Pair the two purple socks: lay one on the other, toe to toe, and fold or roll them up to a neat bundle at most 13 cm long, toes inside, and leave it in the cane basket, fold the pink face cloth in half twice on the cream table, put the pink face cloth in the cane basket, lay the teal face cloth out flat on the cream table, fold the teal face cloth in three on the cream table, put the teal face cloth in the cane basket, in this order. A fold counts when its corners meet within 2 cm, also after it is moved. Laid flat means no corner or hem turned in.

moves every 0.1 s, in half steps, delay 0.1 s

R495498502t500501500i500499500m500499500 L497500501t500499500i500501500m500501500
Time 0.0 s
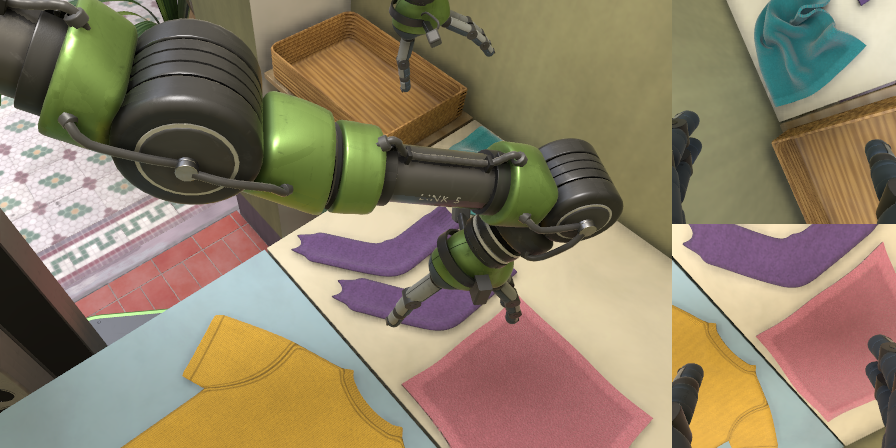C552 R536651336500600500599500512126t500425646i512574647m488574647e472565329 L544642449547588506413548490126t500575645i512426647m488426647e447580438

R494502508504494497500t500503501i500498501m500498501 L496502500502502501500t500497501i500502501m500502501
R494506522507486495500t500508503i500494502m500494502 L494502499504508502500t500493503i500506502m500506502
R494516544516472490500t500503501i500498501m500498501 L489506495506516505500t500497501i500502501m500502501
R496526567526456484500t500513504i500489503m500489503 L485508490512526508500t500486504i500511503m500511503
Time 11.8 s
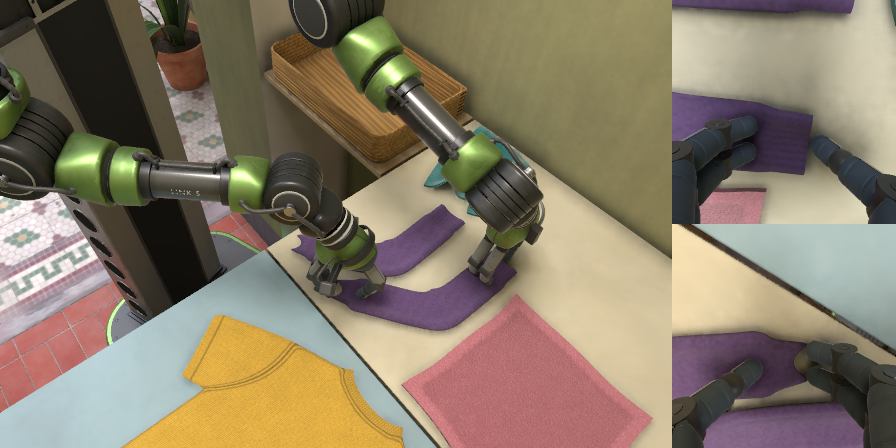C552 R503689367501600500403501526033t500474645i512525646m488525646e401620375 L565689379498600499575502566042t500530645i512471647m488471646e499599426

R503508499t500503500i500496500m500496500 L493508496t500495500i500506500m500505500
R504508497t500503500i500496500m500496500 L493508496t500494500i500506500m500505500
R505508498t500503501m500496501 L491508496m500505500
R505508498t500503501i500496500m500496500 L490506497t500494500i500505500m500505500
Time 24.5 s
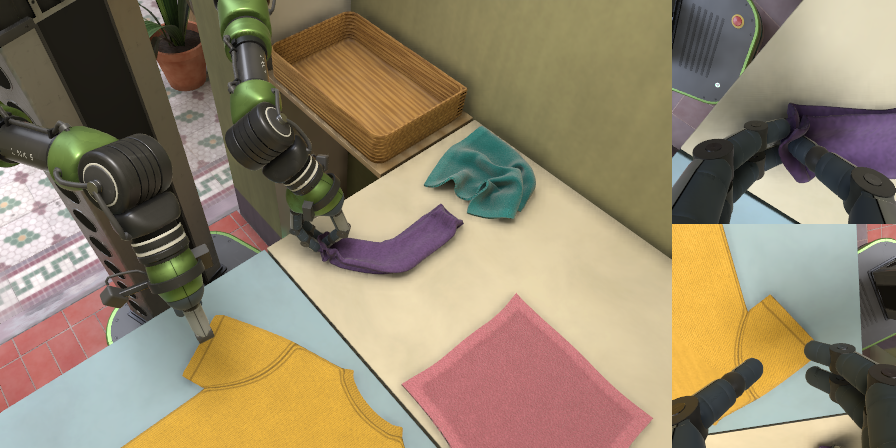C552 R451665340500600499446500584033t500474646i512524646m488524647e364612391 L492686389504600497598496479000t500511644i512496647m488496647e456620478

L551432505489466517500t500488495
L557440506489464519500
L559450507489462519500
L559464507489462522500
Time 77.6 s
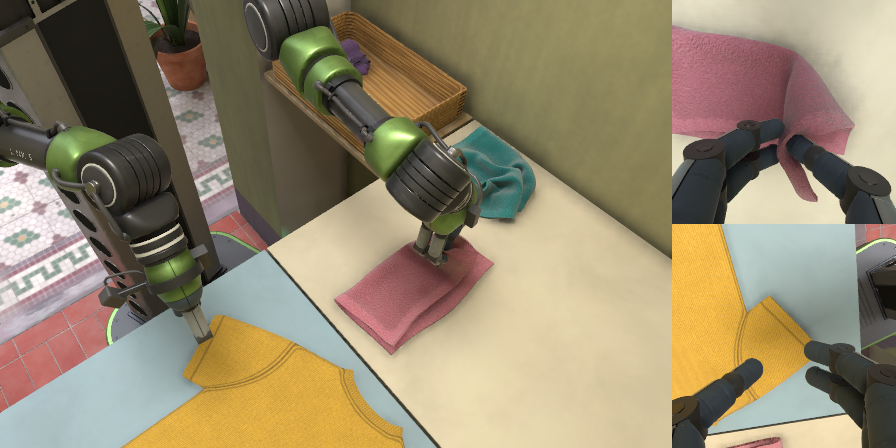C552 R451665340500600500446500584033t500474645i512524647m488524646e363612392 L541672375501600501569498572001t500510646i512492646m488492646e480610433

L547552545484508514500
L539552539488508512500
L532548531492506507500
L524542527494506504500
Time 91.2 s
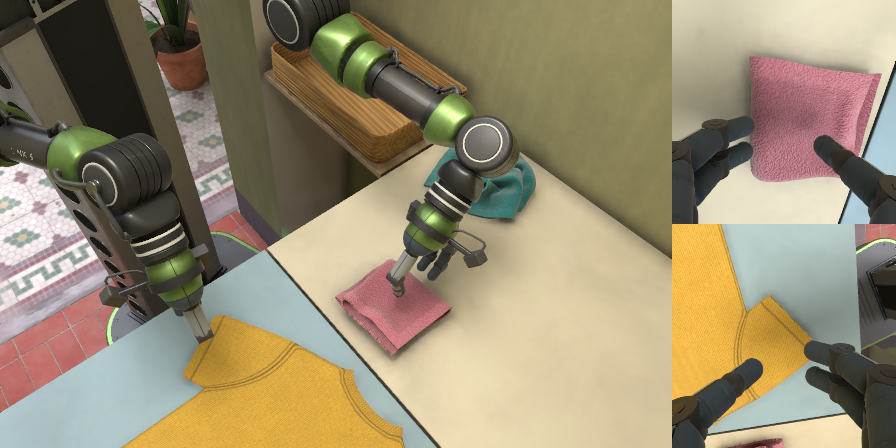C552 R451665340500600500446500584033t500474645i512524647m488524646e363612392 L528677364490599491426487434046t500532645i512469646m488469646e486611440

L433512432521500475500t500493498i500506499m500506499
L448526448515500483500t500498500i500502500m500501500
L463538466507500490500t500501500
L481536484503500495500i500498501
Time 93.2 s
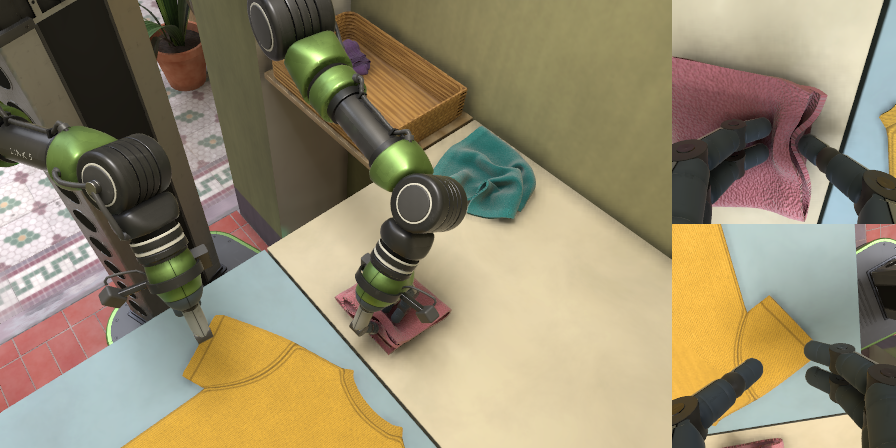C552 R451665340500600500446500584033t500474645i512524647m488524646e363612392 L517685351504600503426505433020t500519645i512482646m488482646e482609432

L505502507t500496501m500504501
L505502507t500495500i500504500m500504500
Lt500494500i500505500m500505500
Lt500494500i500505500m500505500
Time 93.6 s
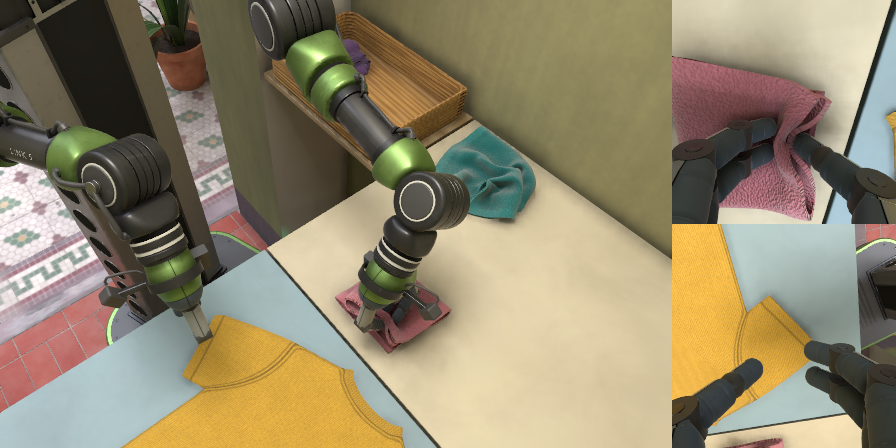C552 R451665340500600500446500584033t500474645i512524647m488524646e363612392 L518685352504600503426505433012t500515646i512486647m488486647e482609432

Lt500494499i500505500m500505500
Lt500493499i500506500m500506500
Lt500497498i500506499m500507499
Lt500497499i500507499m500508499
L499502502i500507499m500503498
Li500507499
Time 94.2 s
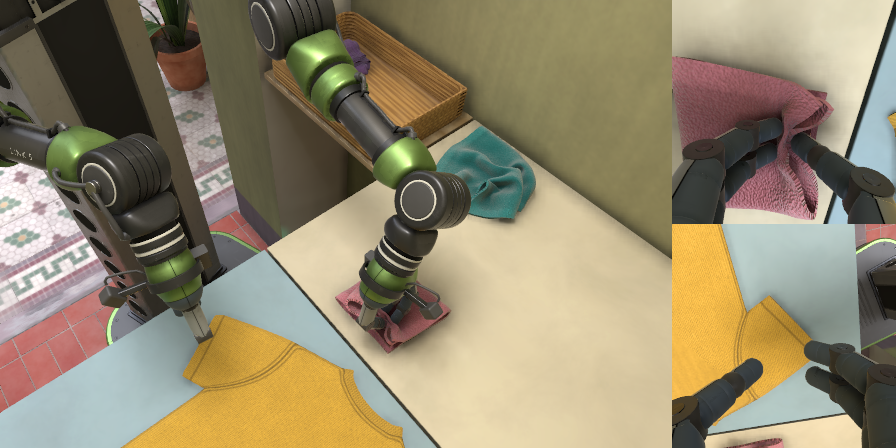C552 R451665340500600500446500584033t500474645i512524647m488524646e363612392 L518685353504600503426505433007t500515647i512491647m488489648e482609432

Li500507499
Lt500495498i500503498m500504499
Lt500490496i500506497m500507498
L499500502t500485493i500510495m500511496
L502492505t500483492i500512494m500513495
L505480509500502500500
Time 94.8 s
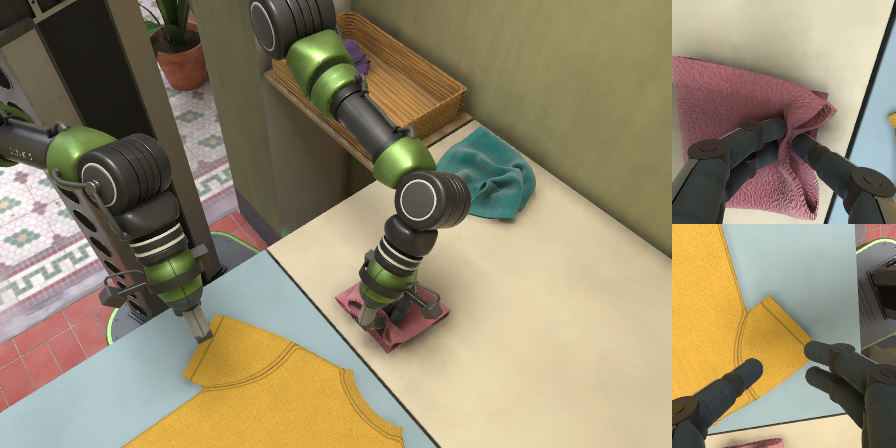C552 R451665340500600500446500584033t500474645i512524647m488524646e363612392 L518685353504600503426505433005t500513646i512493647m488490647e482610432

L510464516500504500500
L514452522500504500500t500486494
L520448528500506500500
L520454532500506500500
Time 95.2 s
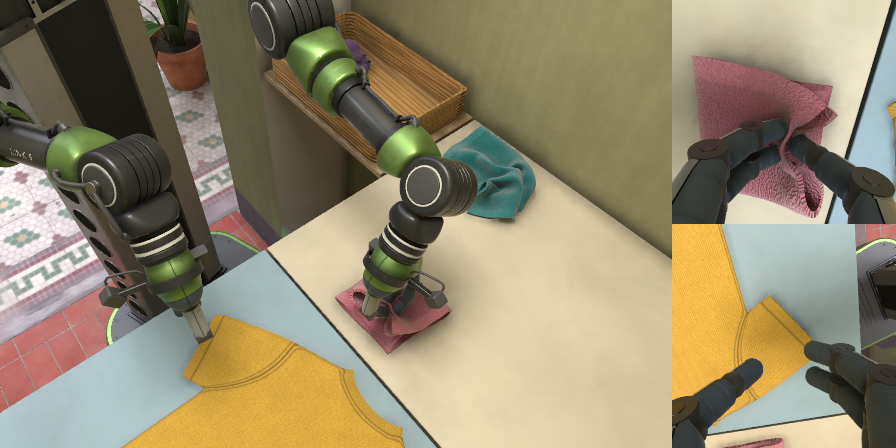C552 R451665340500600500446500584033t500474645i512524647m488524646e363612392 L520680355504600503425505434001t500512645i512494647m488492646e482611435

L513474524500506500500
L502496514
L491522500
L484540492
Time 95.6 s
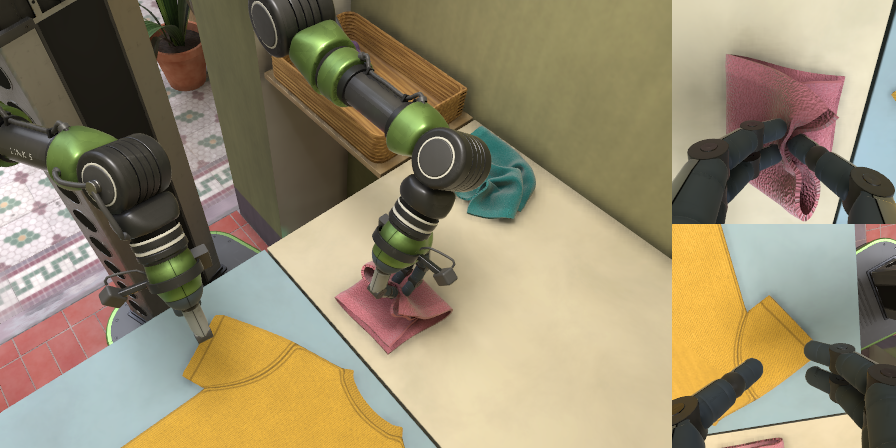C552 R451665340500600500446500584033t500474645i512524647m488524646e363612392 L522674359504600502422504437001t500512645i512494647m488492646e482612437

L482546487
L484544488
L487536489
L492528494500500500500
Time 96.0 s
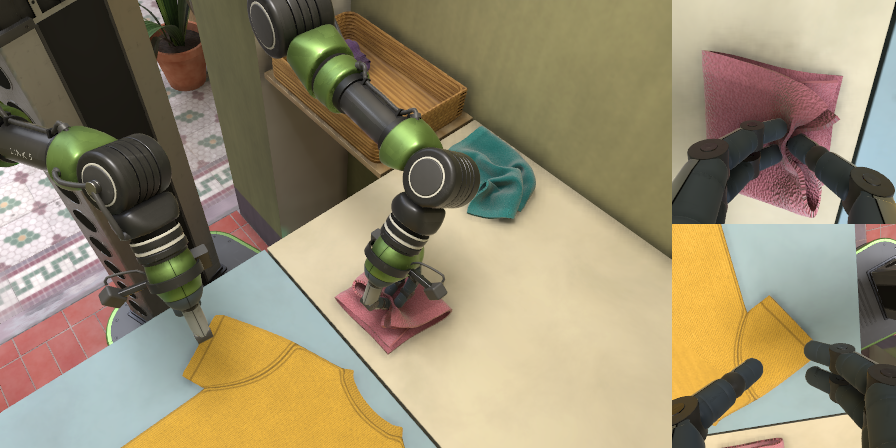C552 R451665340500600500446500584033t500474645i512524647m488524646e363612392 L520681357504600503422505437001t500512645i512494647m488492646e482611436

L495518497
hold
hold
hold
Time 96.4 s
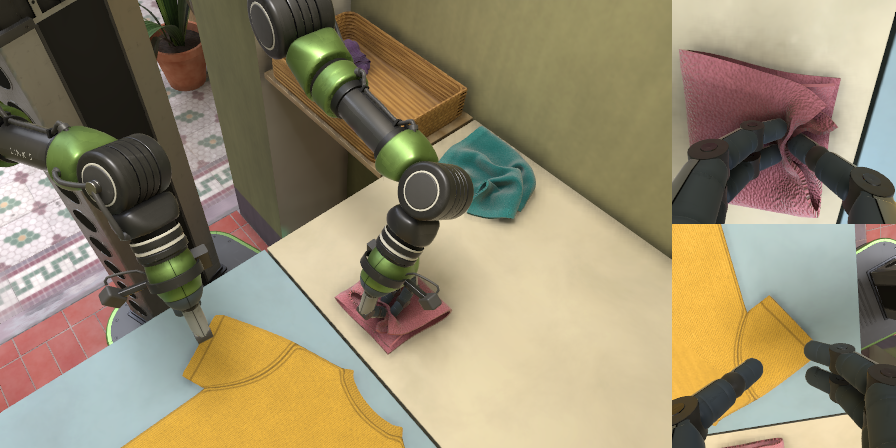C552 R451665340500600500446500584033t500474645i512524647m488524646e363612392 L519684356504600503422505437001t500512645i512494647m488493646e482611435

Lm500509496
Lt500492496i500505497m500504497
L498502499t500502499i500494500m500494500
Lt500510500i500486500m500488500
Lt500511500i500485500m500487500
Lt500510500i500485500m500488500
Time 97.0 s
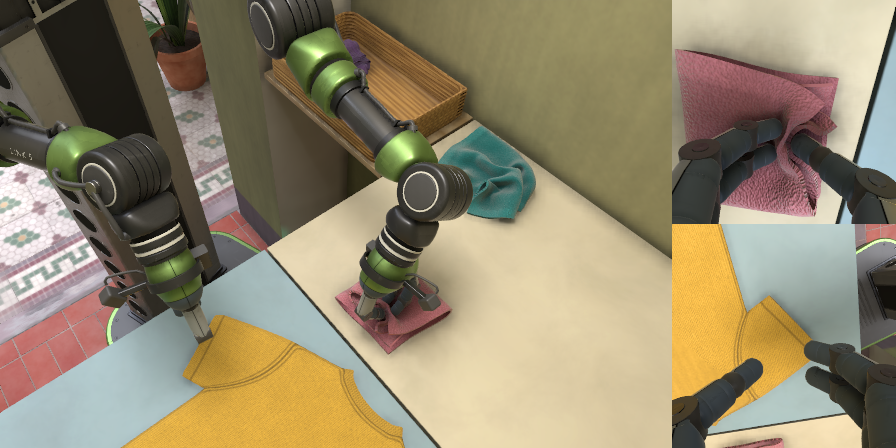C552 R451665340500600500446500584033t500474645i512524647m488524646e363612392 L519684356504600503422505437013t500517645i512487646m488486646e482611434

Lt500504500m500495500
Li500498500
hold
L497500501t500495498i500505499m500504499
L496500498t500490497i500508498m500507498
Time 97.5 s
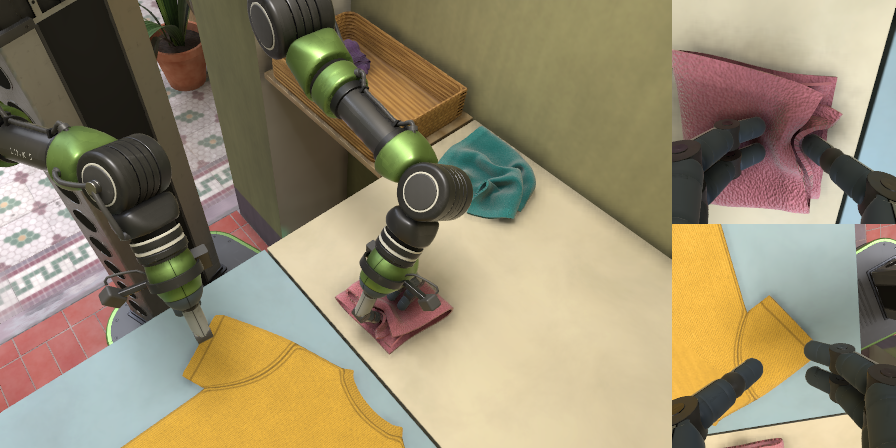C552 R451665340500600500446500584033t500474645i512524647m488524646e363612392 L519685356504600503422505437028t500523645i512477646m488478646e482611434

L493502496t500488496i500510498m500509498
L492502494i500508498
L486500491t500496499i500505499
L484496488t500500501i500501500m500501500
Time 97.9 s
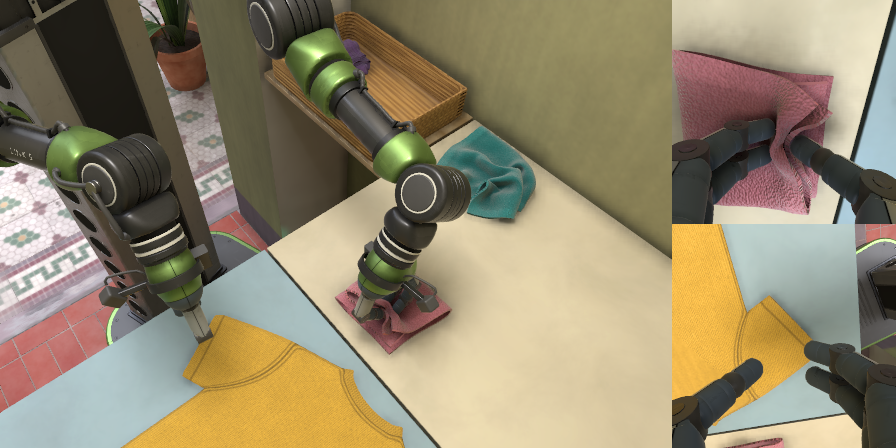C552 R451665340500600500446500584033t500474645i512524647m488524646e363612392 L518685355504600503422505437010t500513642i512486644m488485644e482611434

L477488480499500502500t500502502i500499501m500499501
L475478479496500503500t500502502
L494460495494500508500t500504502i500497501m500497501
L523452520489498513500t500506501i500495501m500495501
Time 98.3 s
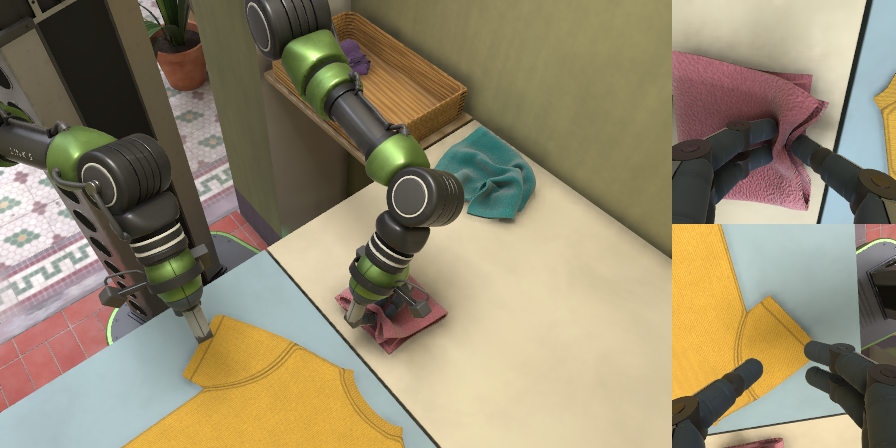C552 R451665340500600500446500584033t500474645i512524647m488524646e363612392 L514682352503600503422504437012t500514643i512486645m488485645e481610433

L567462555484496519500t500516501i500485501m500486501
L593484579480496523500t500507501i500494501m500494501
L594502581482496523500t500511501i500489501m500489501
L573512565485496517500t500509500i500491500m500491500
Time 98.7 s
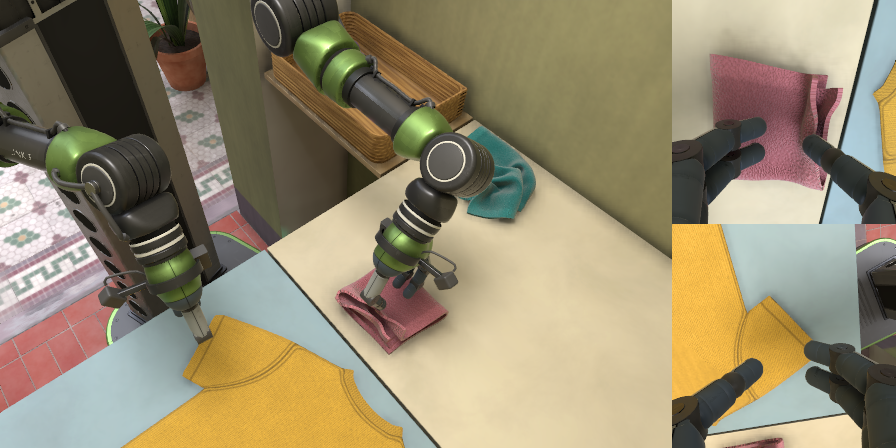C552 R451665340500600500446500584033t500474645i512524647m488524646e363612392 L523676359493600494424491436033t500526645i512476646m488476646e484611438

L542512536t500508500
L518508518496498505500
L505504504499500502500
hold
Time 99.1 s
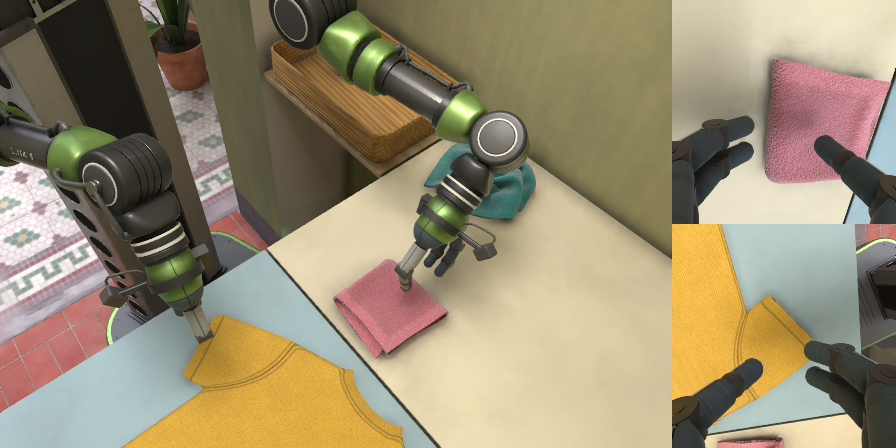C552 R451665340500600500446500584033t500474645i512524647m488524646e363612392 L532677367485598487426480436049t500533645i512468646m488468646e490610441

hold
L488502492504500495500
L475502483509500491500
L456502467515502483500t500496500i500503500m500503500
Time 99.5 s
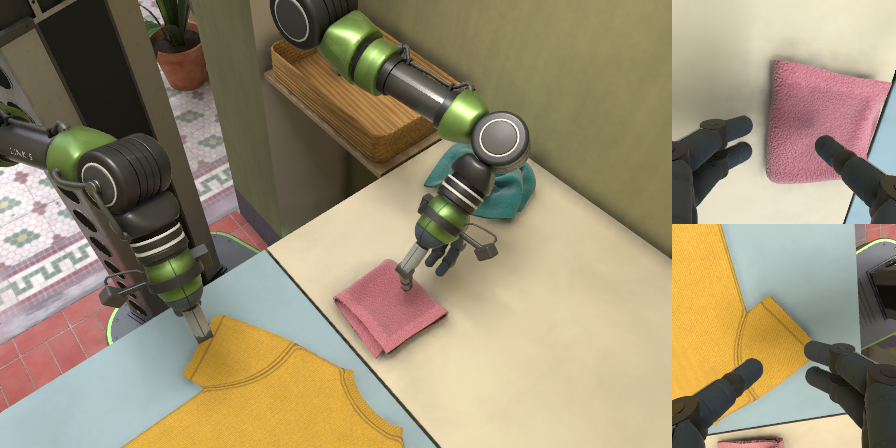C552 R451665340500600500446500584033t500474645i512524647m488524646e363612392 L532677367485598487426480436050t500534645i512467646m488467646e490610441

L440504455519504474500t500498500
L429506445524504469500t500496500
L423506443524504469500t500499500i500502500m500502500
L427510444523502471500t500496500i500503500m500503500
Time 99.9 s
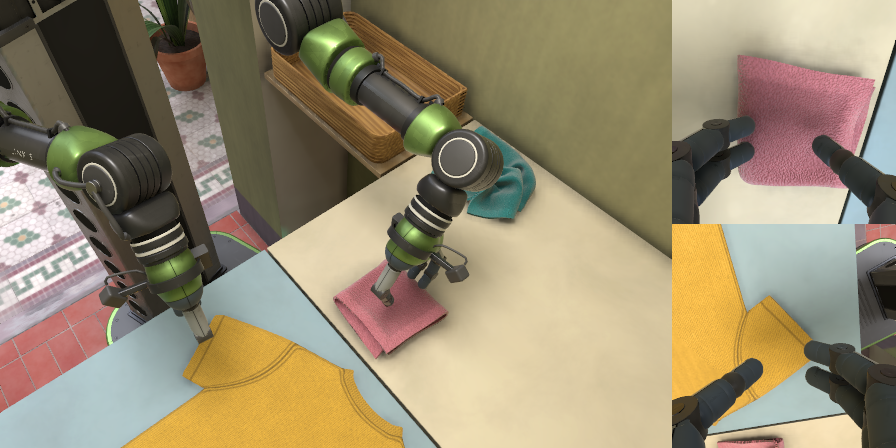C552 R451665340500600500446500584033t500474645i512524647m488524646e363612392 L523678360498600499423498436045t500531645i512469646m488469646e483611438

L435520451520502477500t500499500i500501500m500500501
L450532465514502485500t500500501m500501500
L468540478507500490500t500501500
L485536490502500496500t500501500
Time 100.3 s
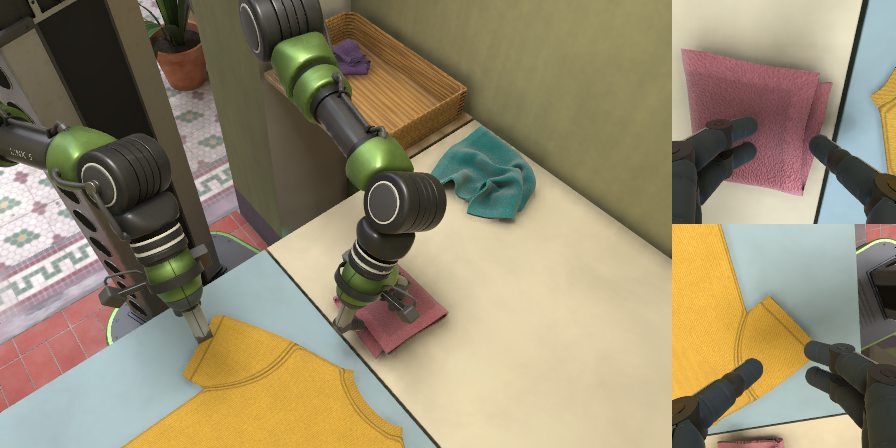C552 R451665340500600500446500584033t500474645i512524647m488524646e363612392 L512681351513598512424518438041t500529646i512471646m488471647e478610431

L493526496
L500514500
hold
hold
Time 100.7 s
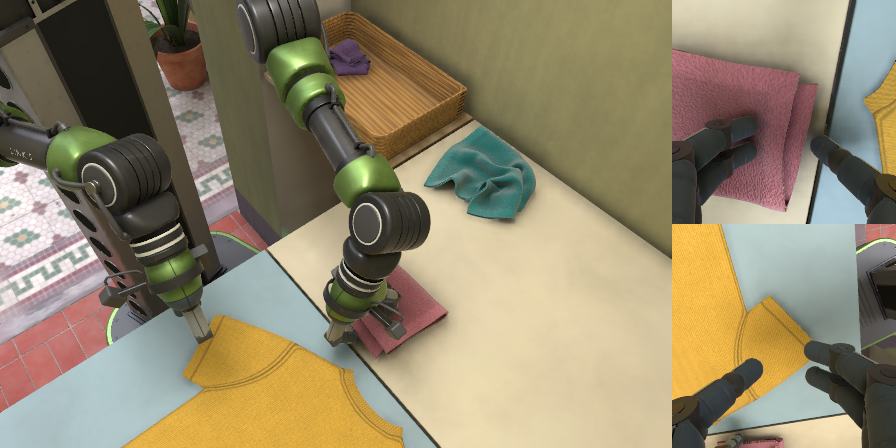C552 R451665340500600500446500584033t500474645i512524647m488524646e363612392 L510686350515598513424520438042t500530646i512471646m488471647e478609428

L499502502
Lm500499500
Lt500496500i500504500m500504500
L501502503501500498500t500495500i500505500m500505500
L502502505502500496500t500495500
L504500506t500495500i500505500m500505500
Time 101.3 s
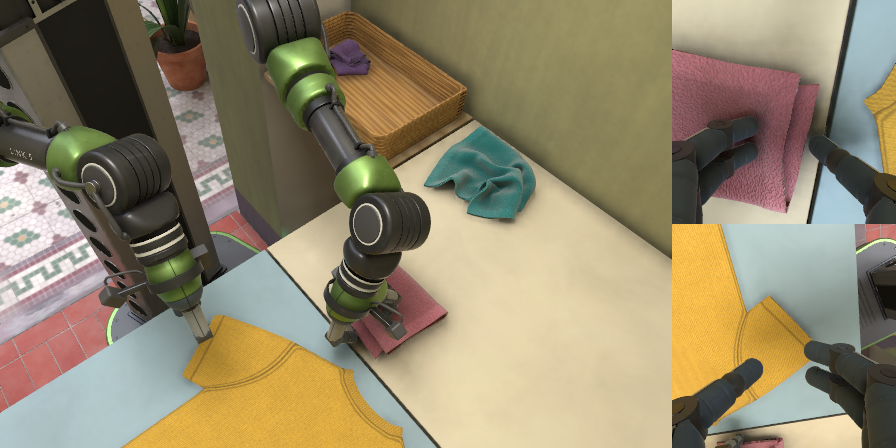C552 R451665340500600500446500584033t500474645i512524647m488524646e363612392 L511686350515598513424520438038t500528646i512473646m488473647e478609429

L505498507498500499500t500495500i500505500m500505500
L505498507496500503500t500495500i500505500m500505500
L505498507495500506500t500495500i500505500m500505500
L507498508494500508500t500495500i500505500m500505500
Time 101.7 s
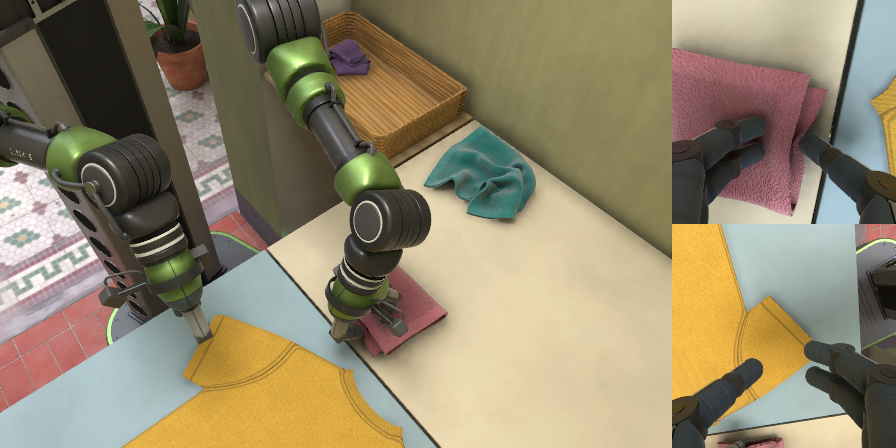C552 R451665340500600500446500584033t500474645i512524647m488524646e363612392 L511686351516598512424520438027t500522646i512478647m488478647e478609430

L507498508494500508500t500495500i500505500m500505500
L507498508493500510500t500495500i500505500m500505500
L505498507493500510500t500495500i500505500m500505500
L505498507t500495500i500505500m500505500
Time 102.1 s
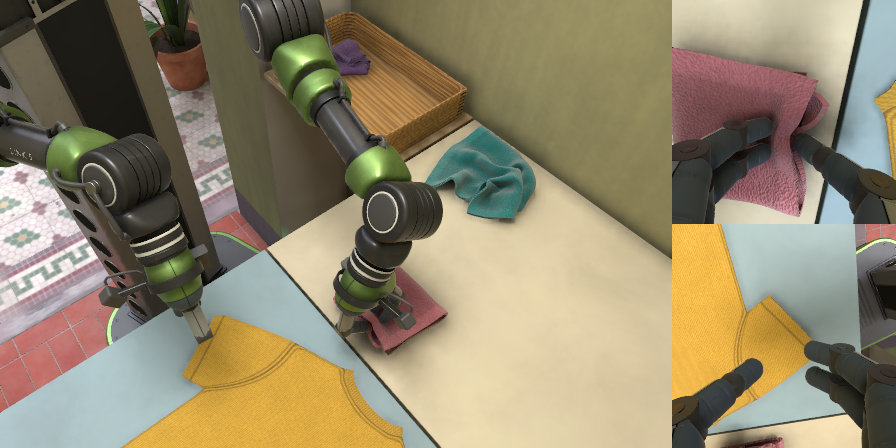C552 R451665340500600500446500584033t500474645i512524647m488524646e363612392 L513685352511599509423514438016t500516646i512483647m488483647e479610431

L505500504500500500500t500495500i500505500m500505500
L505502504t500494500i500505500m500506500
L503502504502500496500t500494500i500506500m500506500
Lt500493499i500506499m500506499
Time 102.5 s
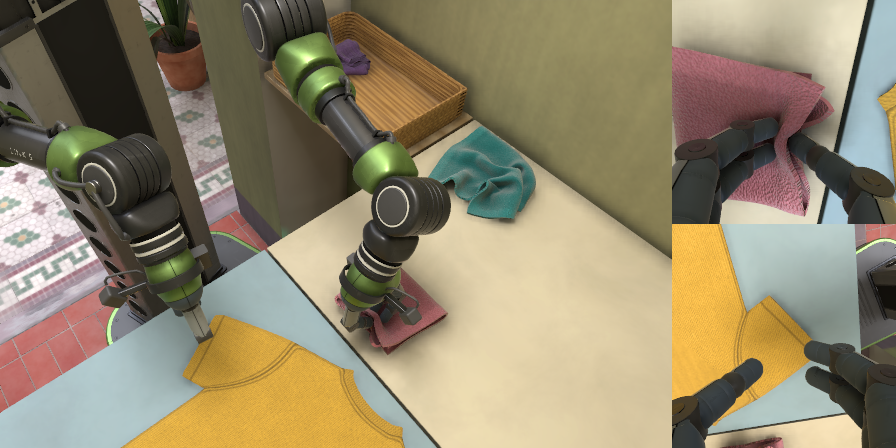C552 R451665340500600500446500584033t500474645i512524647m488524646e363612392 L514685352509599507423512437007t500512646i512487647m488488647e479610432

Lt500492499i500506499m500507499
Lt500497499i500507499m500507499
Lm500507499
Li500507499m500508498
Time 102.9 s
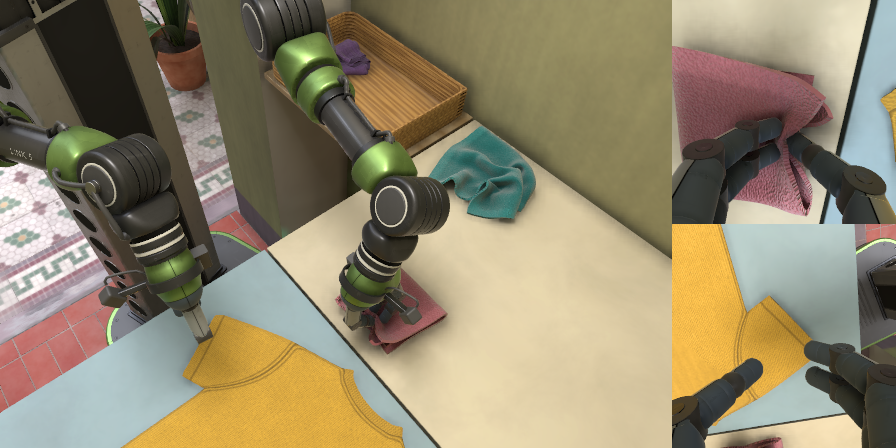C552 R451665340500600500446500584033t500474645i512524647m488524646e363612392 L514685353510599508423513437002t500510647i512491648m488491648e479610432

Li500508499m500508498
Li500508499
Lt500491496i500505497m500506497
Lt500485494i500509495m500510495
Lt500481491i500512493m500513493
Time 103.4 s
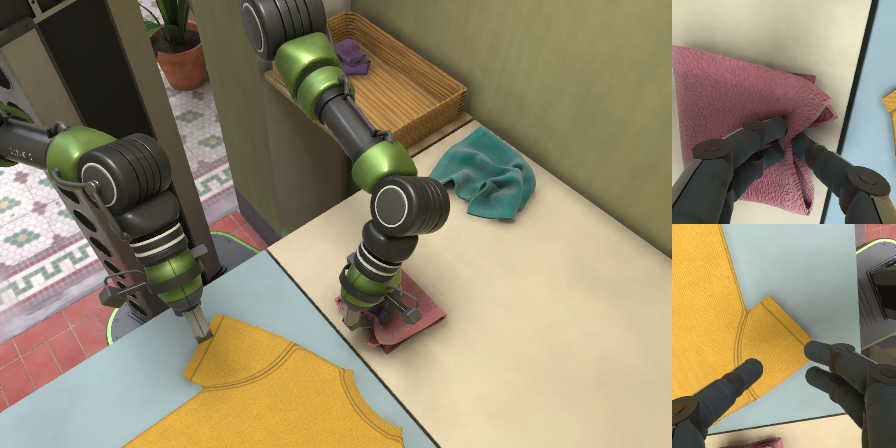C552 R451665340500600500446500584033t500474645i512524647m488524646e363612392 L514685353510599508423513437001t500512647i512493648m488494648e479610432

Lt500481492i500513494
hold
Lm500513494
hold
L503494504502500496500
L506484505504500495500
L511472510507500490500
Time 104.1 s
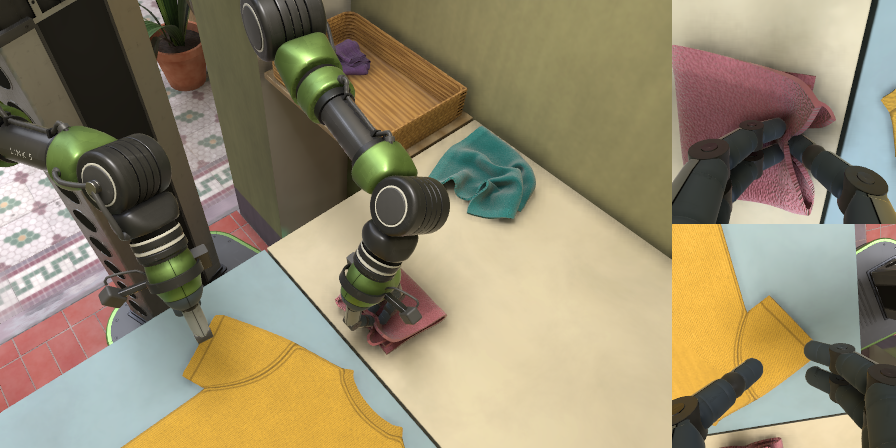C552 R451665340500600500446500584033t500474645i512524647m488524646e363612392 L514684353510599508423513437000t500510647i512493648m488494648e479610432

L515462514510500489500
L523458520511500487500
L532458526511498486500
L538462532511498486500
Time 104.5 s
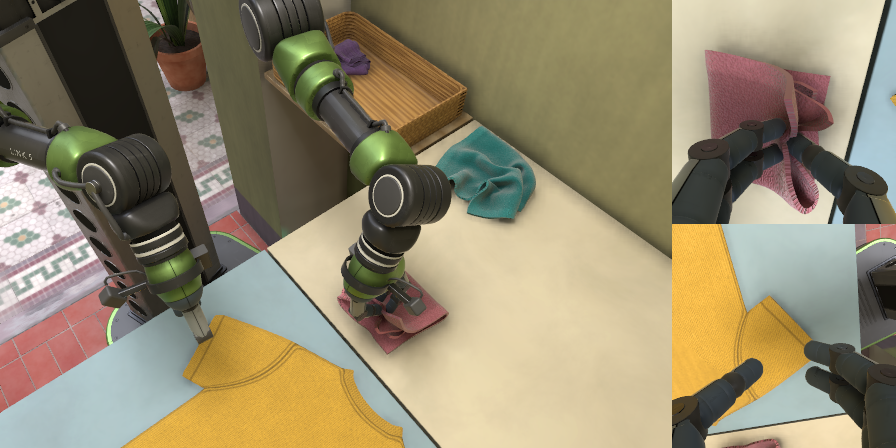C552 R451665340500600500446500584033t500474645i512524647m488524646e363612392 L517678355516598513424521438000t500510647i512493648m488494648e479611433

L540466533511498487500
L533474527508498488500
L525482521506498492500
L514490513
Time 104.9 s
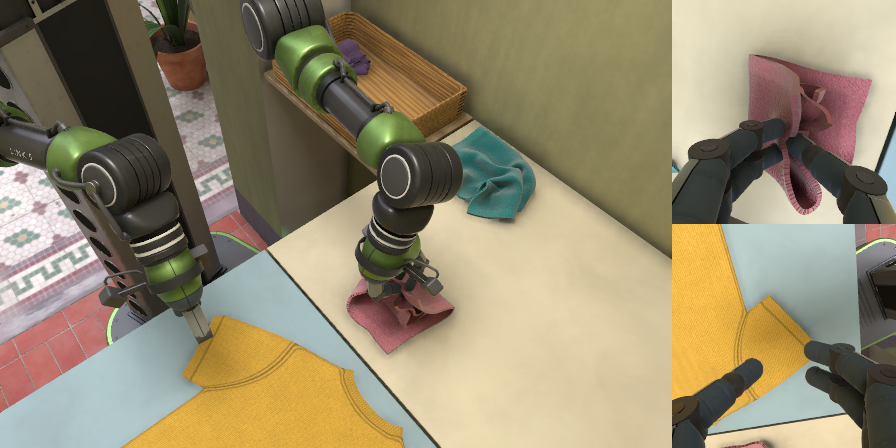C552 R451665340500600500446500584033t500474645i512524647m488524646e363612392 L524672360524595519427530439000t500509647i512493648m488494648e479611434

hold
L501498503501500498500
hold
hold
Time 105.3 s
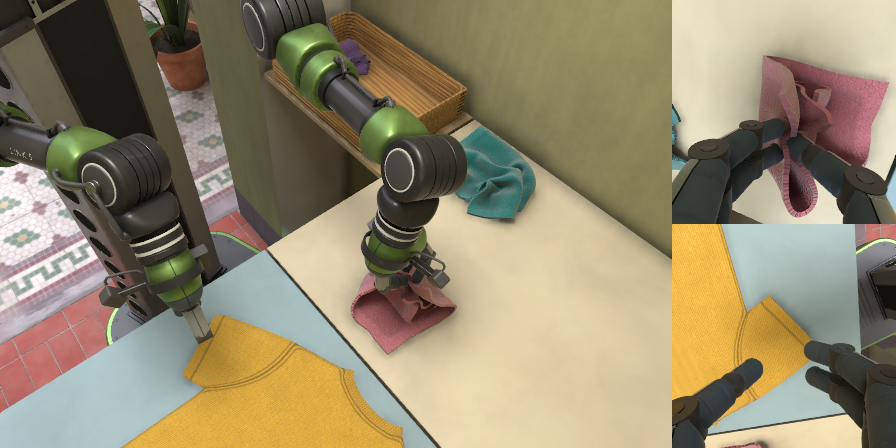C552 R451665340500600500446500584033t500474645i512524647m488524646e363612392 L526670362525594521428533439000t500509647i512493648m488494648e479611434

L498502499
hold
hold
L493506496499500502500
L483512489496502505500
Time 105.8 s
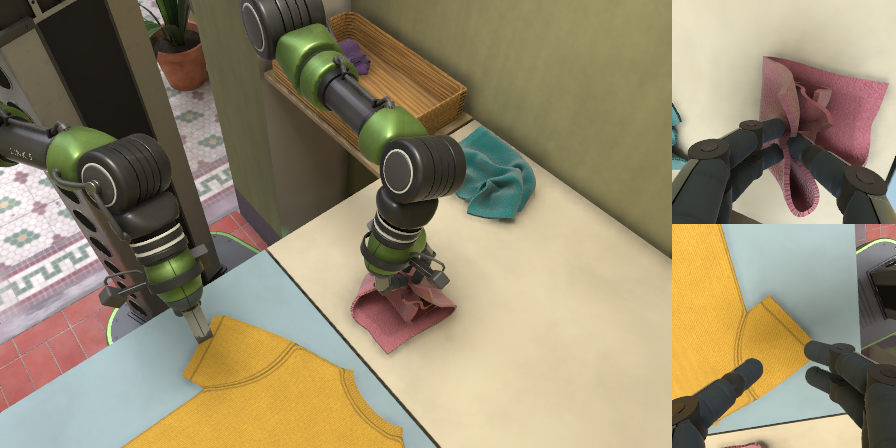C552 R451665340500600500446500584033t500474645i512524647m488524646e363612392 L526670362526594521428533439000t500509647i512493648m488494648e479611434

L469522481494502508500
L462530473490502511500
L457536470489502514500
L459538471489502514500
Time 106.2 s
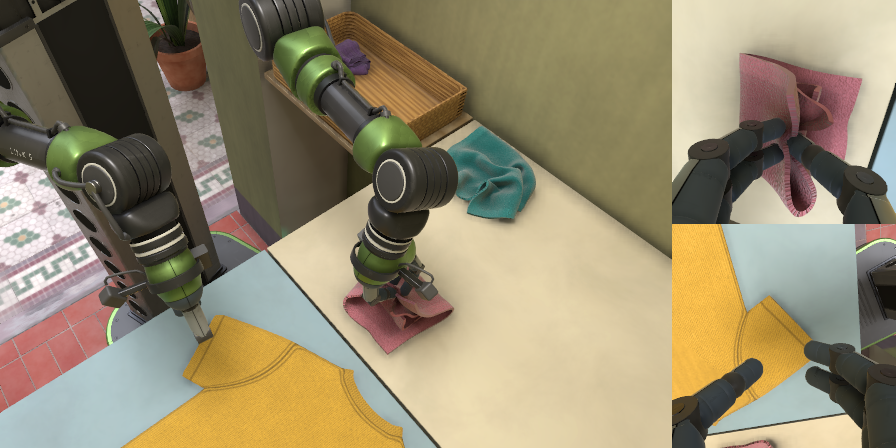C552 R451665340500600500446500584033t500474645i512524647m488524646e363612392 L520674358521596517426527439000t500509647i512493648m488494648e478611434

L467542477489502514500
L476542481489502513500
L484538488490500511500
L488528492492500507500
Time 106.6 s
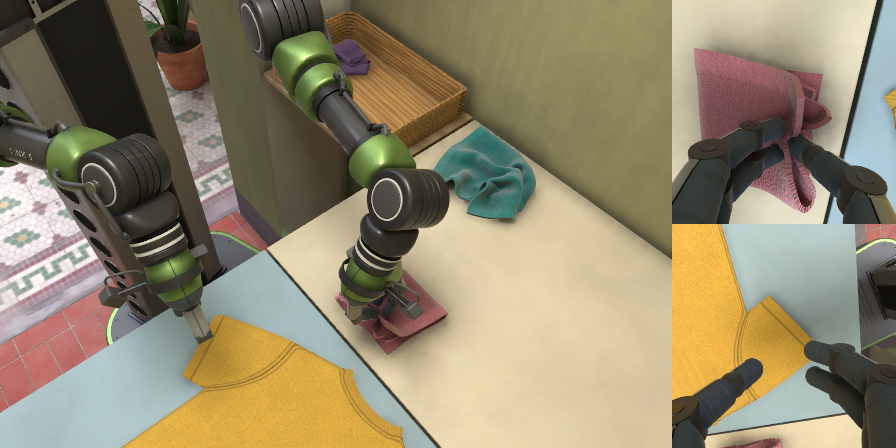C552 R451665340500600500446500584033t500474645i512524647m488524646e363612392 L515681353513599511423517438000t500509647i512493648m488494648e479611432

L493516496
hold
L499504502499500502500
L499502502
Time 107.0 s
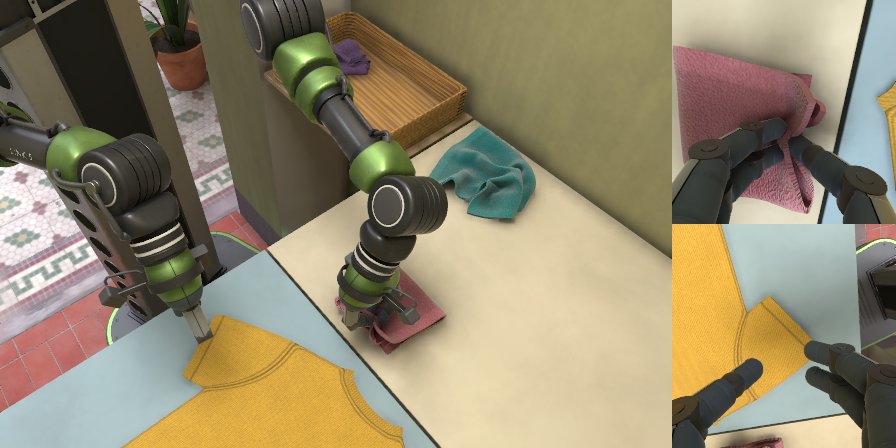C552 R451665340500600500446500584033t500474645i512524647m488524646e363612392 L513684352511599508423513438000t500510647i512493648m488494648e479610432

hold
hold
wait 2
L497502501496500503500t500484492
L498502499495500506500t500490494i500507496m500507496
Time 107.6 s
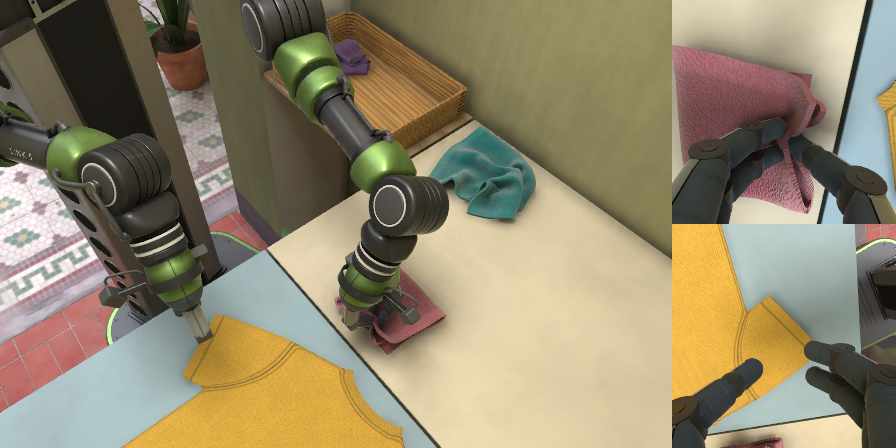C552 R451665340500600500446500584033t500474645i512524647m488524646e363612392 L513684352510599508423513438000t500510647i512493648m488494648e479610432

L496502498493500510500t500502497i500496498m500495498
L496500498492500512500t500510499i500488499m500487499
L495500497t500512500i500487500m500485500
L495500497496500505500t500512500i500487500m500487500
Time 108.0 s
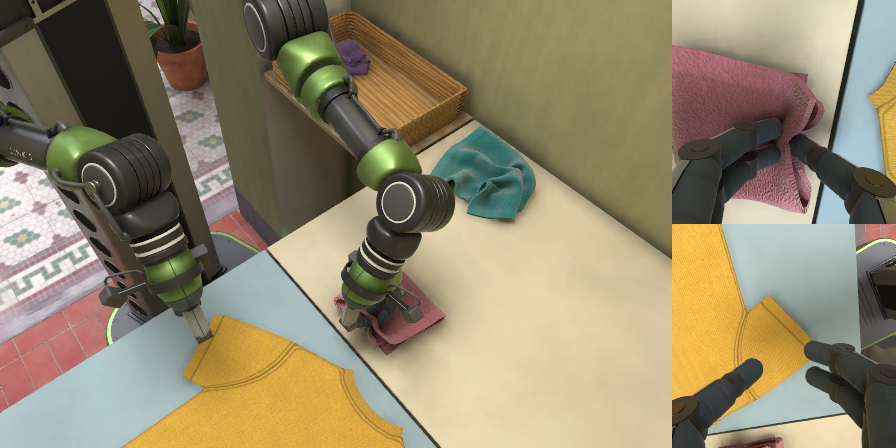C552 R451665340500600500446500584033t500474645i512524647m488524646e363612392 L513684352504600504422506437010t500515645i512487646m488488646e480610433

L495502497t500505500i500494500m500494500
L495502497t500501500i500498500
L496502498499500502500t500499500
Lt500494498i500505499m500504499
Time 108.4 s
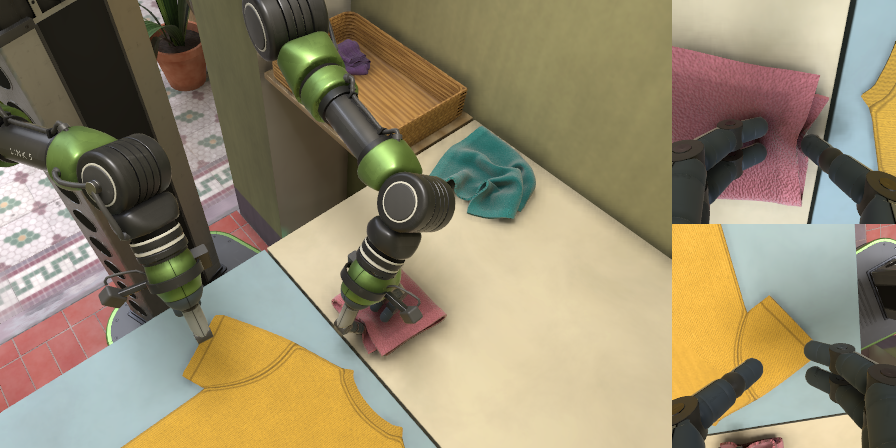C552 R451665340500600500446500584033t500474645i512524647m488524646e363612392 L512684351503600502422504437026t500522645i512479646m488479646e480610433

Lt500489496i500508498m500508498
L499500502t500488495i500510497m500510497
Lt500492497i500507498m500507498
Lt500499501i500503500m500502500
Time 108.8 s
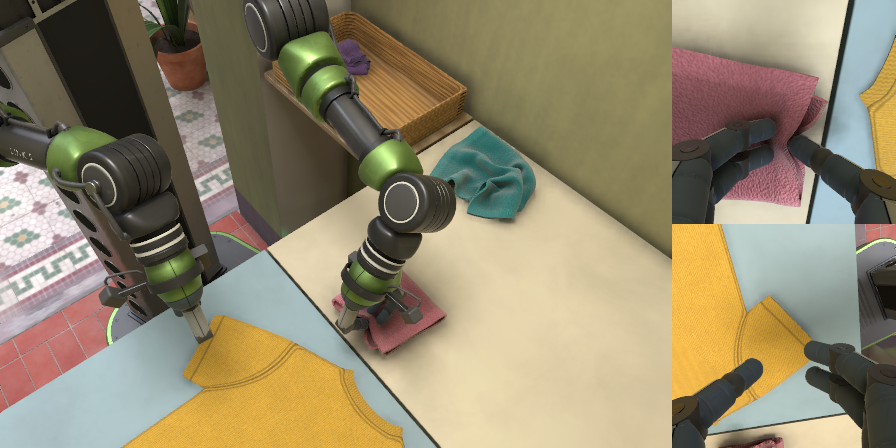C552 R451665340500600500446500584033t500474645i512524647m488524646e363612392 L512684351502600502422503437008t500512641i512486644m488487644e480610432

Lt500503502i500499501m500499501
Lt500504503m500498502
Li500498501
Lt500502501m500498501
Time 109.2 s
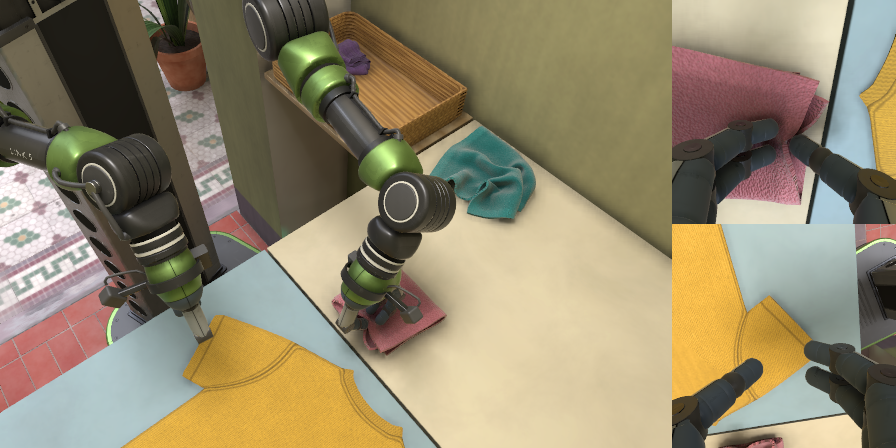C552 R451665340500600500446500584033t500474645i512524647m488524646e363612392 L512684351502600502422503437010t500514643i512487645m488487645e480610433

Lt500502501
Lt500500501m500500501
L501500503t500496499i500503499m500503499
Lt500491497i500507498m500507498
L503500504t500489496i500509498m500509497
L505498504i500507498
